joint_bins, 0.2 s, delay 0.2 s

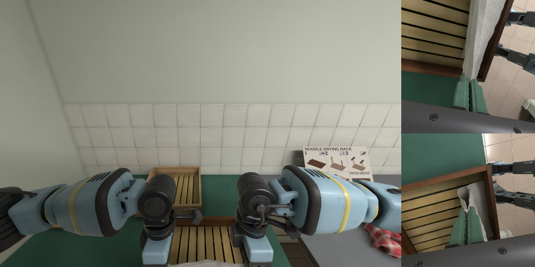R joints 107 35 -91 119 -82 90 -7, 359 -119 1010, -14 -1 -99, -99 -1 14, 2. L joints 102 31 -86 117 95 -94 -2, 357 93 1007, -14 1 -99, -99 -2 14, 2. Torso joints 478. Base. Head 0 20. Camera 157 0 1440, 94 0 -34, 0 -100 0

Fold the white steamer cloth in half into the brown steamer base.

121 121 126 100 120 123 108 0 123 123 125 102 116 134 108 0 128 128 128 128 128 128
